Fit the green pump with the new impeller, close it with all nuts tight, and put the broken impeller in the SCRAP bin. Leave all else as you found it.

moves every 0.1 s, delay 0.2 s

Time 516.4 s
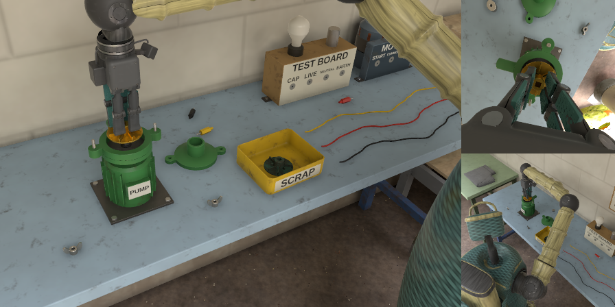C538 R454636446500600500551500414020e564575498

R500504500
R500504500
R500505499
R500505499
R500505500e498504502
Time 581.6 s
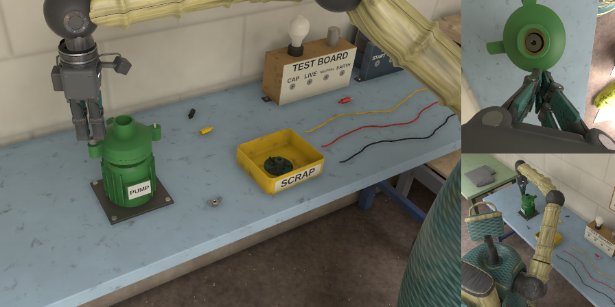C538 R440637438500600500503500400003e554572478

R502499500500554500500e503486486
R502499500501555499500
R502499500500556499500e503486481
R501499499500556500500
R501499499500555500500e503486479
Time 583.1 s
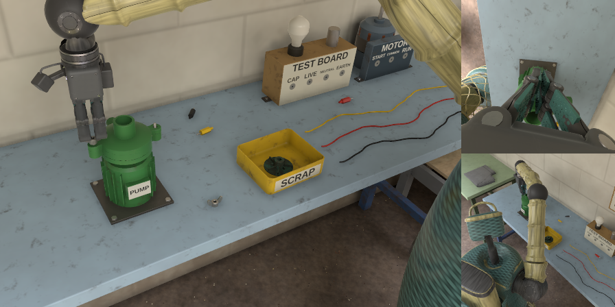C538 R441637439500600500468500595003e558554452

hold
hold
R500495500501493500500
R500488500501484500500e501501509
R500488500500468500500
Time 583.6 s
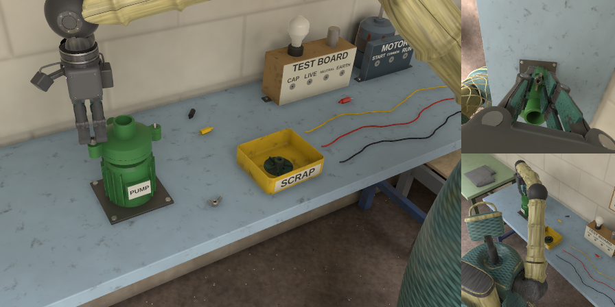C538 R440636439500600500467500594020e558554451

R500495500499453500500
R500500500500446500500e497511524
R500501500500443500500
R500500501500443500500e496513523
R500500500500444500500
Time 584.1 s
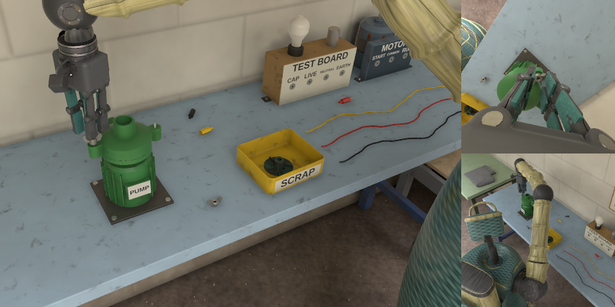C538 R440633439500600501410500545020e558557460

R500500500500445499500e496515519
R501500500500445499500
R500501501500446500500e496514517
R500500500500447500500
R500500499500446500500e496515514
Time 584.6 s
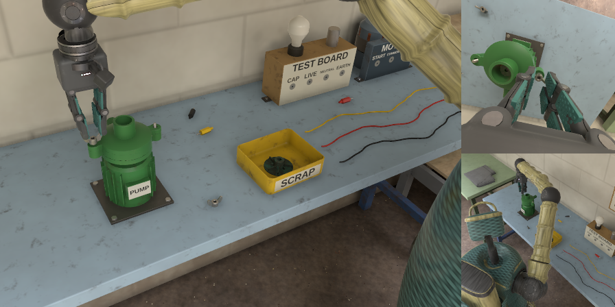C538 R440633439500600500417501444020e556564471

R500500500500446500500
R500500501500446500500e496515513
R500500500500446500500
R500501499500447500500e496515511
R500500500501447500500
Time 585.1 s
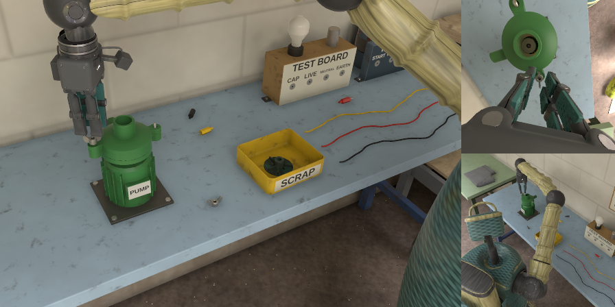C538 R440633439500600500505500400020e554572479

R501500501501447500500e496514509
R501500500500448500500
R500501500500448499500e496513507
R500500499500448499500
R500500499500449500500e496513506
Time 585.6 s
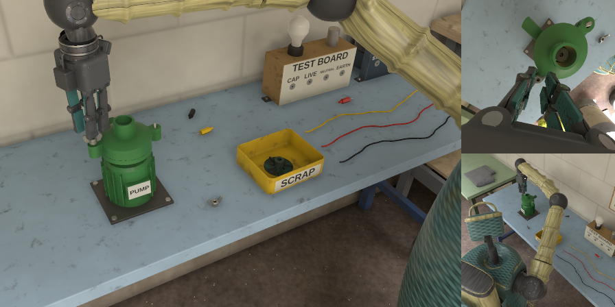C538 R441633439500600500587500451020e553579484

R500500500500449500500
R500500501500449500500e497512505
R500500500500449500500
R500500500500449500500e496511504
R500499500500449500500
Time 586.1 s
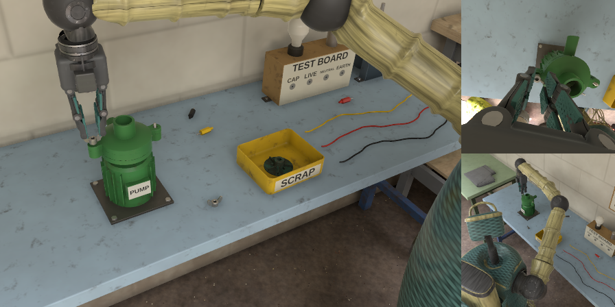C538 R440633439500600500589500545020e551586487

R500501500500449500500e497511504
R500500500500449500500
R500500500500449500500e496510502
R501501500500452500500
R501508500500468500500
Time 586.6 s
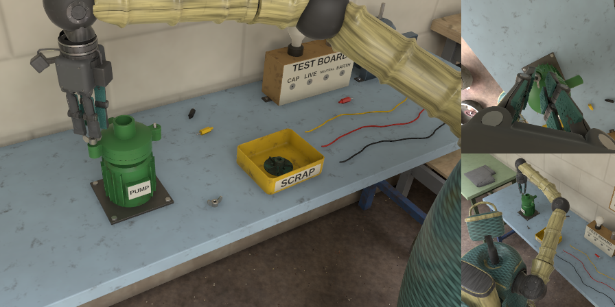C538 R440633439500600500513500599020e549591489

R500513500500484500500
Re498508502
R500503500
hold
hold
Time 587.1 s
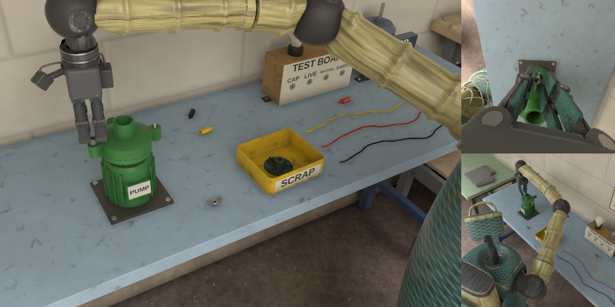C538 R440637439500600500472500596020e548596491

R499500498501500500480
R499500496501503500500
R500499497500521500500e502489496
R500499500500541500500
R500499500500550500500e504488497
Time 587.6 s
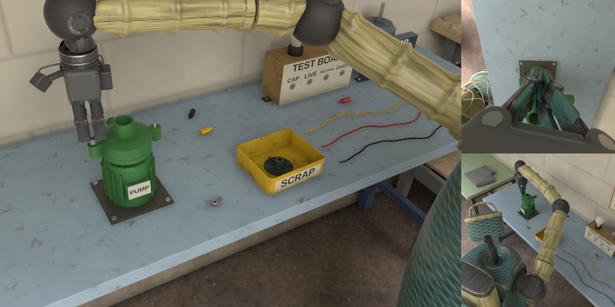C538 R440637438500600501478499597003e548595490

R500499500500552501500
R500499500500551501500e503490498
R500499500500551500500
R500499500500551500500e503489496
R500499500500551500500
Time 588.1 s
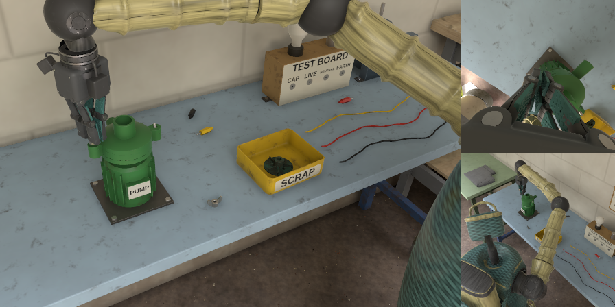C538 R440637438501600500565500576003e550589488

R500499500501551500500e504488494
R501499500501552500500
R501499500500553500500e504487494
R501499500500553500500
R500499500500553500500e503488492
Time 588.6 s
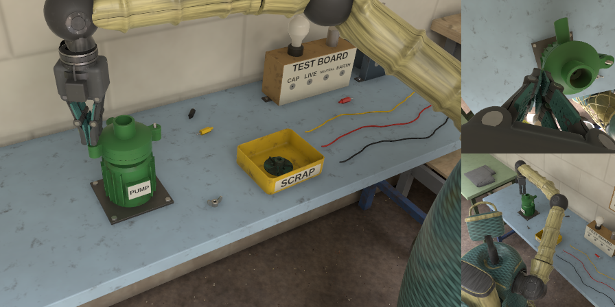C538 R440637438500600500599500488003e551582485

R500499500501553500500
R501499500500553500500e503486491
R501499500500554500500
R501499500500553500500e503486489
R501499500501553500500
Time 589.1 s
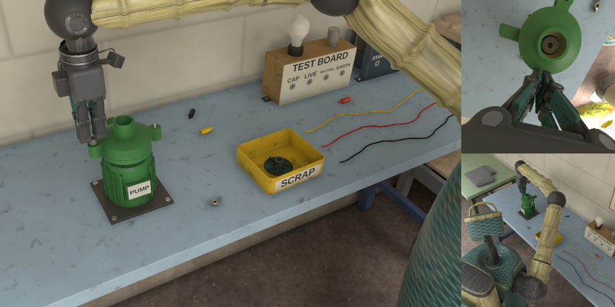C538 R440637438500600500543500410003e553575481

R501499500500553500500e503486487
R501499500500554500500
R501499500500555500500e503486485
R501499500501555500500
R501499500501555500500e503485481
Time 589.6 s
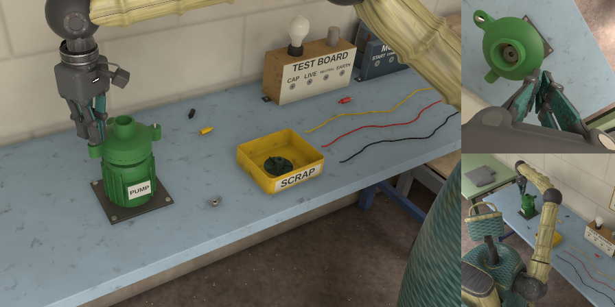C538 R440637438500600500445500416003e555567474

R501499500500556500500
R501499500500556500500e503486479
R501499500500555499500
R501499499500556499500e502489477
R501499499500558500500
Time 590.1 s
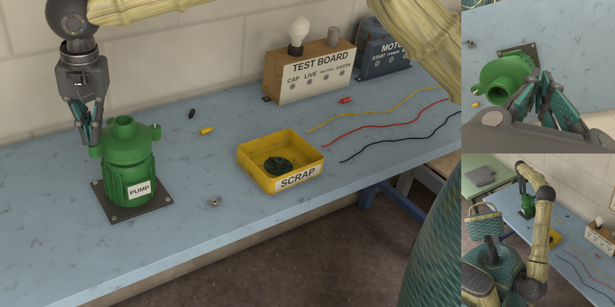C538 R440637439500600500400500507003e557560464

R501499500500555500500e502490476
R500499500500549500500e501495487
R500499500500544500500e500499497
R500499500500529500500e500500501
R500499500500511500514
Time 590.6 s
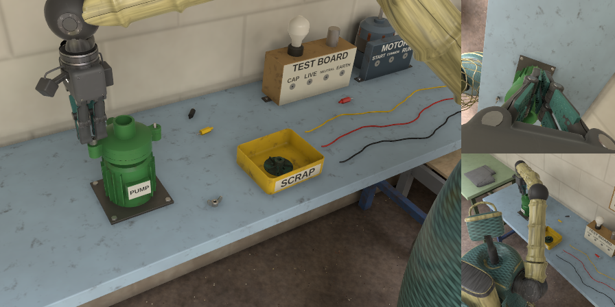C538 R440637439500600500452500588003e558555453

hold
hold
hold
R501500500500499500500
R501494500500493500500
R500487500500484500500
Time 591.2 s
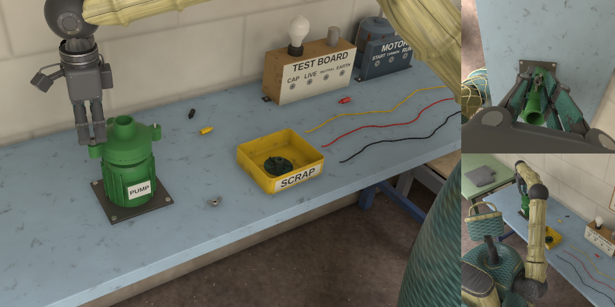C538 R440637439500600500469500595020e558555453

R500489500500468500500e500505514
R500496500500453500500e498510522
R500500501500445500500e497512524
R500500500500444500500
R501500500500444500500e496513522
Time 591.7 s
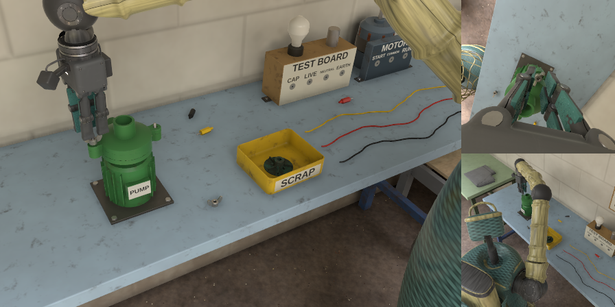C538 R440633439500600500429500570020e558557459

R500500500500444500500
R499500501500444500500e496515519
R500500500500445500500
R500500500500446500500e496514517
R501500500501447500500
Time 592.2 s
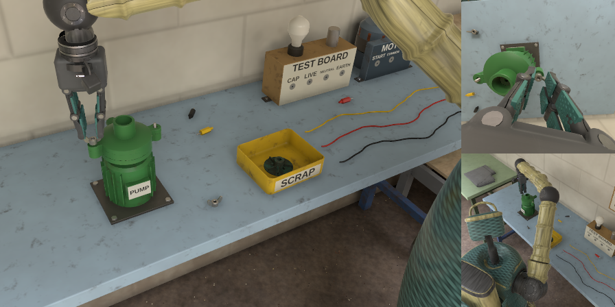C538 R440633439500600500404500471020e556564470

R500500500500447500500e496515514
R500500499500446499500
R500501500500446499500e495516511
R500500499500447500500
R500500500500447500500e496514510
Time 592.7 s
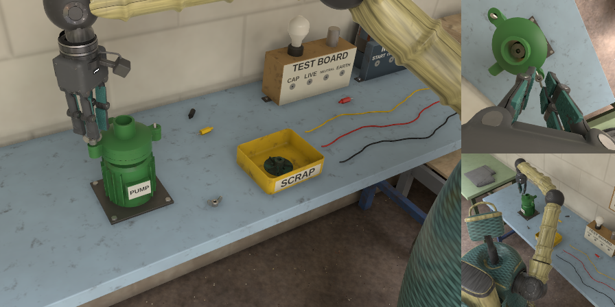C538 R440633439500600500475500403020e554571478

R501499500500446500500
R500501500500446500500e496515510
R500500500500448500500
R500501500500449500500e496513507
R500500500500449500500
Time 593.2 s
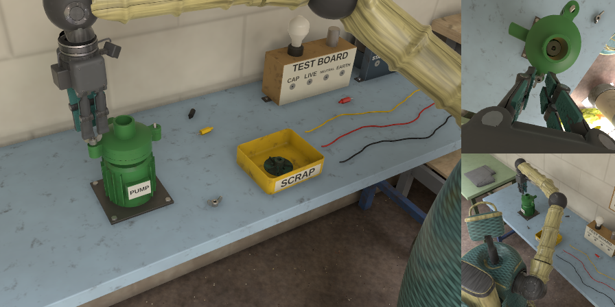C538 R440633439500600500570500428020e553579483

R500500500500448500500e496513505
R500499500500449500500
R500500500500449500500e496512505
R501500500500448500500
R500501500500449500500e497511504
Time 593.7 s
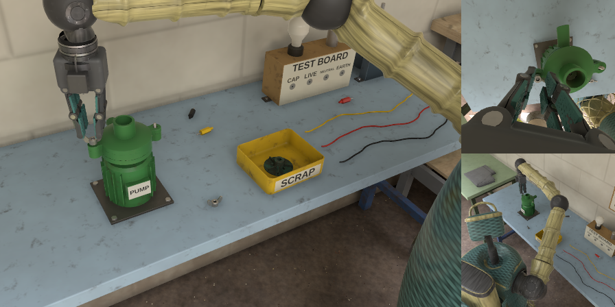C538 R440633439500600500599500517020e551585486

R500500500501449500500
R500500500501448500500e497511503
R500499500500449500500
R500501500500449499500e497510502
R500502500500453500500
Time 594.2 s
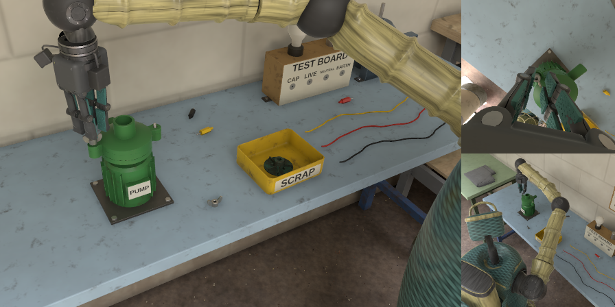C538 R440633439500600501540499591020e549591489

R500508499500468500500
R501512500500484500500e498510504
R500509500500494500500
hold
hold
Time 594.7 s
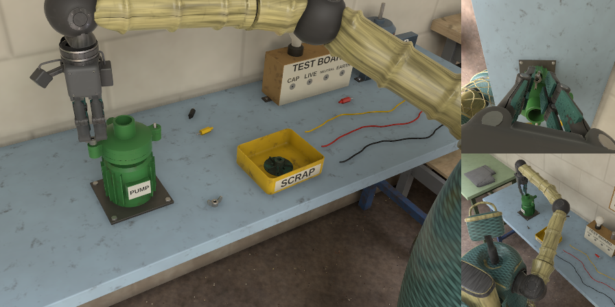C538 R441636439500600500473500596020e548596490

hold
hold
R500500500500500500480
R500500498
R500500497500504500500
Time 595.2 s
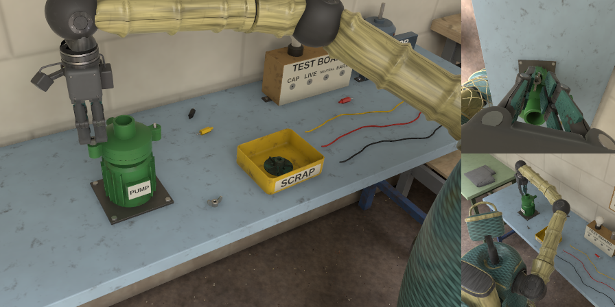C538 R440637439500600500472500596020e548596491

R499500499500522500500e502489496
R499500499500542500500
R500500500500551500500e503488497
R500500500500553500500
R500500500500553500500e503490497
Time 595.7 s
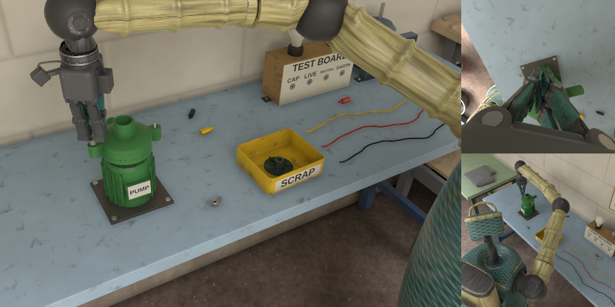C538 R441637438500600500513500599003e549592489

R500500500500552500500
R500500501500552500500e503489496
R500500501500552500500
R500500501500552500500e503489495
R500500501501553500500e502490495
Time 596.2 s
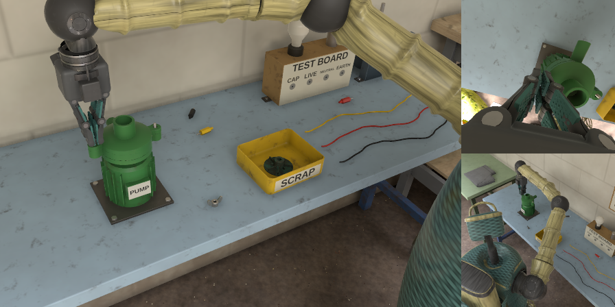C538 R440637438500600500590500543003e550587487

R500500501500553500500
R500499501500552500500e503487493
R501499501500552500500
R501499501500552500500e504487492
R501499501500553500500
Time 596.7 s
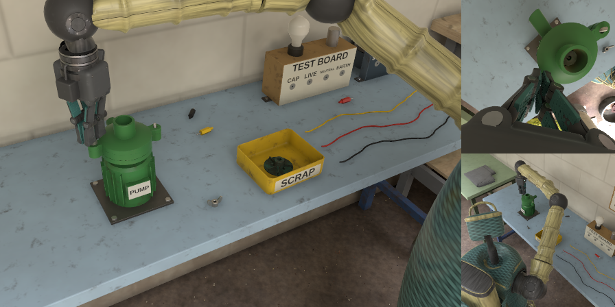C538 R440637438500600500585500448003e552580484

R501499501500553500500e504486491
R501499501500553500500
R502499501500553500500e504485489
R502499500500554500500
R502499500500555500500e504484486
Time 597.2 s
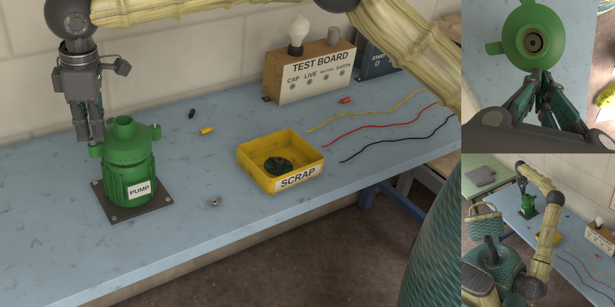C538 R440637438500600500501500400003e554573479

R502499500501555500500
R501499500500555499500e503486483
R501500500500555499500
R501500499500555500500e503486482
R501500499500555500500
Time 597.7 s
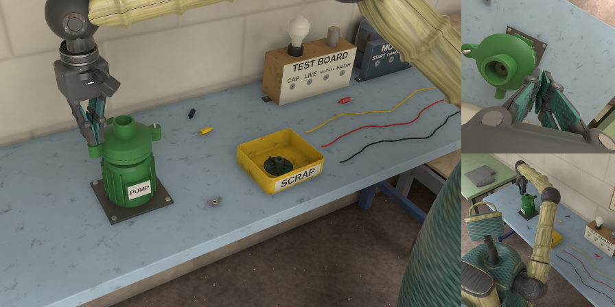C538 R440637439500600500414500448003e556565471

R501500499500555499500e503488479
R501500499500555499500
R500500499500554500500e503489477
R500500499500550500500
R500500499500535500500
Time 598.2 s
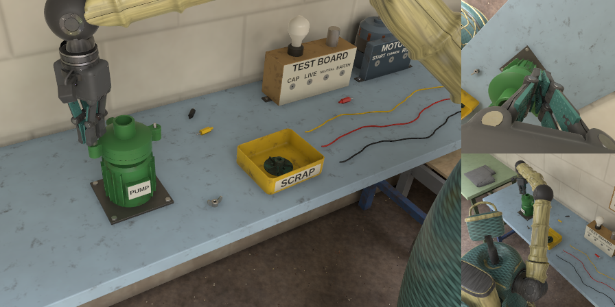C538 R440637439501600500412500548003e557558460

R500500499500521500500
R500500499500515500500e500499497
R500500499500514500500e500500502
R500500500500515500500
R500500500500515500500e500500498
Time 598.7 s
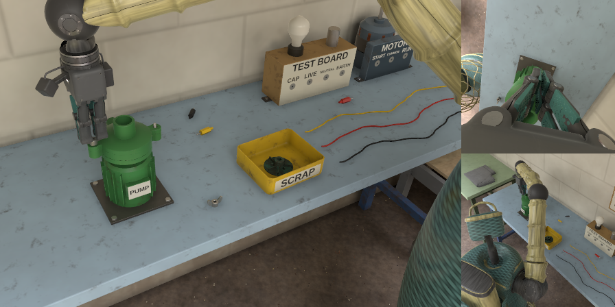C538 R441637439500600500449500586003e558555452

R500499499501514500500e500501501
R499499499500512500500
R499499500500507500500
hold
hold
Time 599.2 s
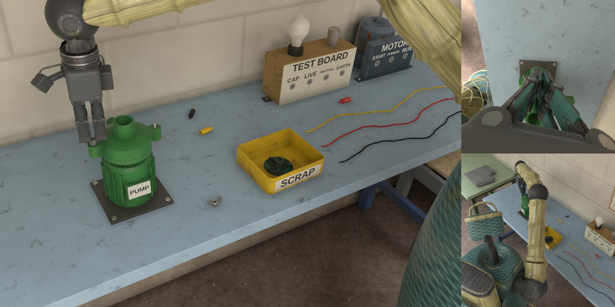C538 R441637439500600500473500596003e558555452

R500500500
hold
hold
hold
R500500500500500500514
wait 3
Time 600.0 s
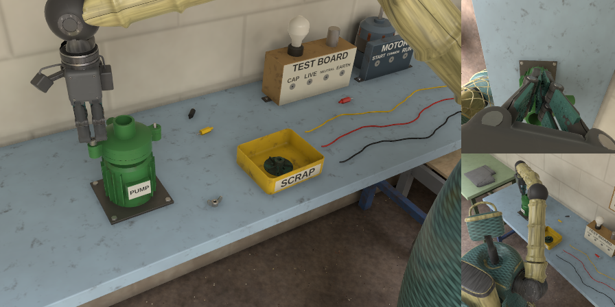C538 R441637439500600500473500596009e558554452

R500498500500498500500
R500492500500491500500
R500487500500482500500
R500490500500466500500e500504515
R500497500500452500500e498509522
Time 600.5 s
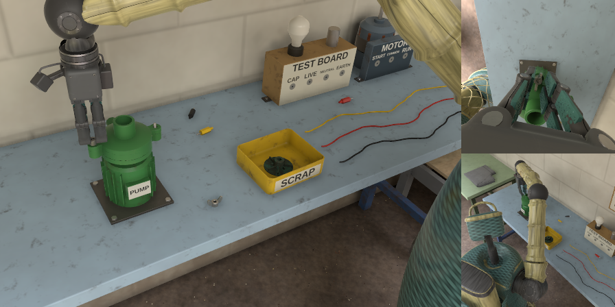C538 R440636439500600500468500595020e558554453

R500500501500447500500
R500500500500446500500e497512522
R500499499500445500500
R500501500500445500500e496514521
R500500500500446500500
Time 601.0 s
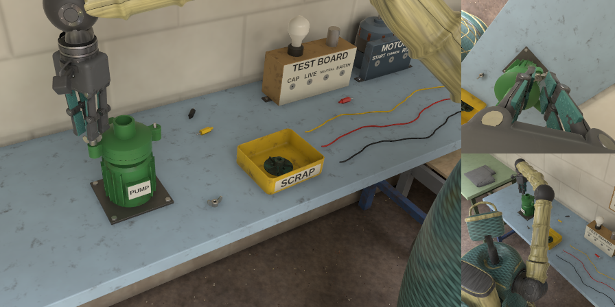C538 R440633439500600500407500538020e558558463

R500500500500445500500e496514518
R500500501500445500500
R500501501500446499500e495516516
R500500500500446499500
R500500500500445500500e496515514
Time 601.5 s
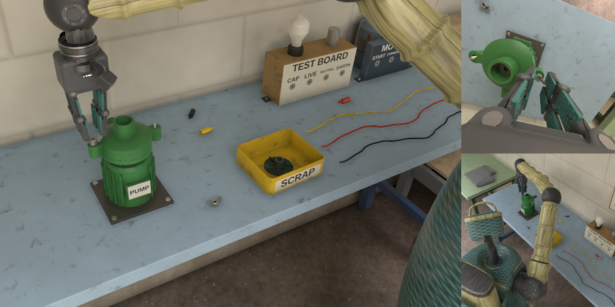C538 R440634439500600500421500439020e556566473

R501500500500445500500
R500501500500448500500e496515511
R500507500500465500500
R500513500500483500500
R500510500500494500500
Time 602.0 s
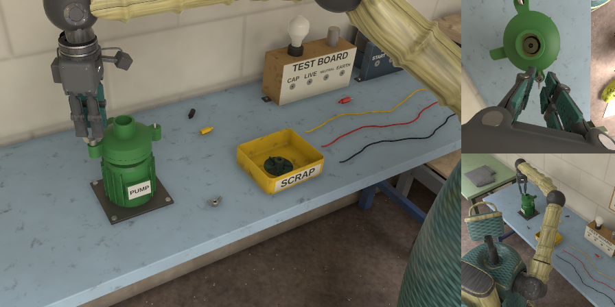C538 R440634439500600500511500401020e554574480

hold
R500499499500500500500
hold
R500500500500500500480
R500500499
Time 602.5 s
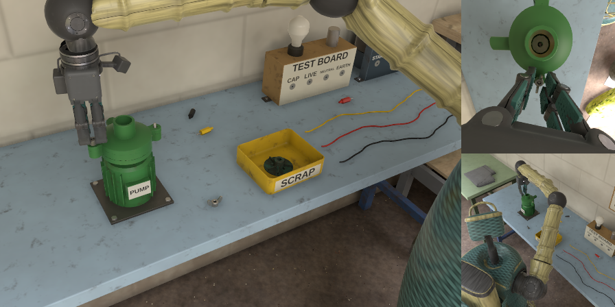C538 R440637439500600500527500404020e553576482

R500499498500501500500
R500499498500508500500
R500499500500515500500e501497498
R500499500500518500500
R500498500500519500500
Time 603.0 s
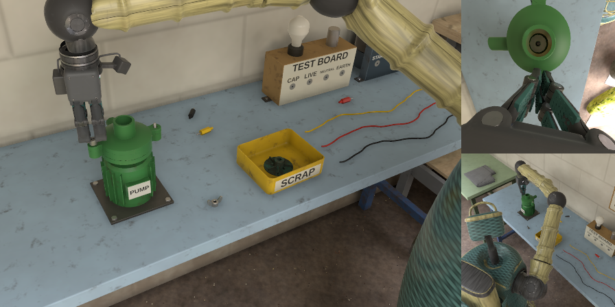C538 R440637438501600500522500402003e553576481

R500498500501519500500
R500498500501519500500e501496497
R500498500500519500500
R500498500500519501500
R500498500500520501500
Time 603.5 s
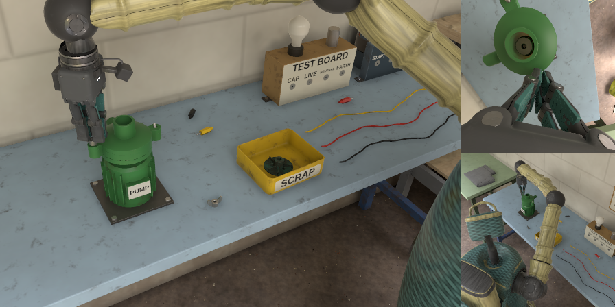C538 R440638438501600501487501401003e554573479

R500498500500520500500
R500498500500520500500
R500498500500520500500e501496496
R500498500500521500500
R500498500500521500500
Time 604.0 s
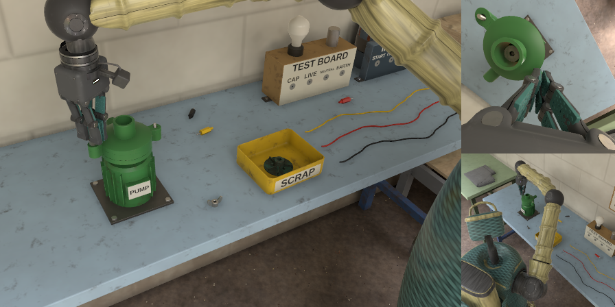C538 R440638438500600500455500411003e554570477

R500498500501521500500
R500498500501521500500e501495495
R500498500500521501500
R500498500500522501500
R500498500500522500500
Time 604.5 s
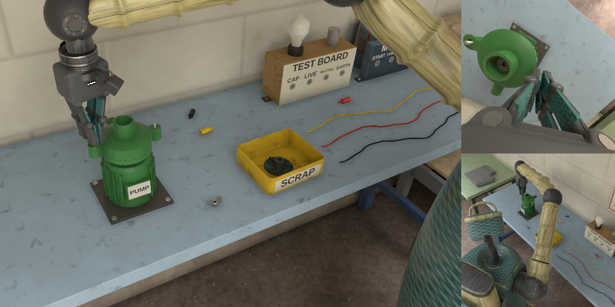C538 R440638438501600500427501432003e555568474

R500498500500522500500
R500498500500522500500
R500498500500522500500e502495493
R500498500501523500500
R500498500500523500500
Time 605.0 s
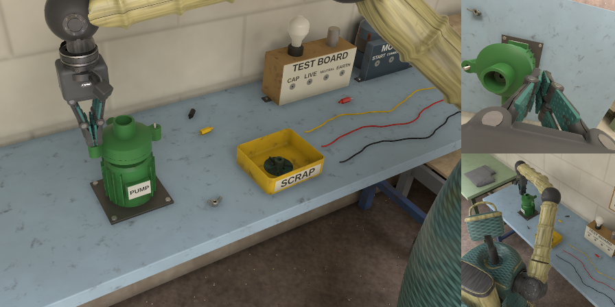C538 R440638438500600500408500460003e556565471

R500499500500524501500
R500499501500524501500e502494494
R500499501501523500500
R500499500500524499500
R500499500500524500500
